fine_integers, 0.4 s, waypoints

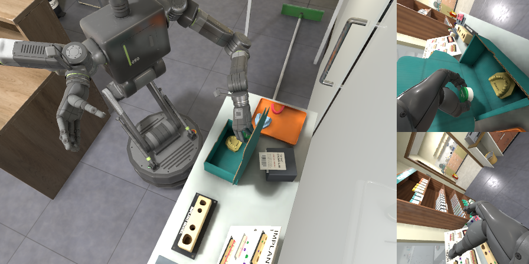R 404 -367 521, 99 -2 -10, -6 -93 -36, 96, tips 15 -12 123, 21 106 124, 4 106 125, -13 107 122, -28 104 102. L 567 117 120, 44 23 -87, -47 88 -1, 31, tips 15 -24 124, 24 -70 125, 6 -70 125, -10 -42 56, -22 -42 51. Base. Camera 900 -376 1135, -41 30 -86, 67 74 -5
40433,-36718,52134,-21273,4290,-19367,9600,1494,-1202,12307,2112,10564,12424,394,10633,12532,-1255,10668,12163,-2816,10435,10223,56655,11717,12005,-6367,25500,1559,3137,1490,-2391,12378,2366,-7027,12507,592,-7028,12542,-1004,-4196,5620,-2179,-4205,5122,0,0,0

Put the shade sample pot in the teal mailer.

40455,-36762,52114,-21258,4274,-19373,9600,1492,-1200,12307,2112,10562,12425,393,10631,12533,-1256,10666,12164,-2816,10434,10224,57987,9194,12162,-6178,25570,1640,1671,1578,-3509,12136,2332,-6456,12398,576,-6412,12374,-1052,-4149,5674,-2128,-4166,5153,2,-3,1
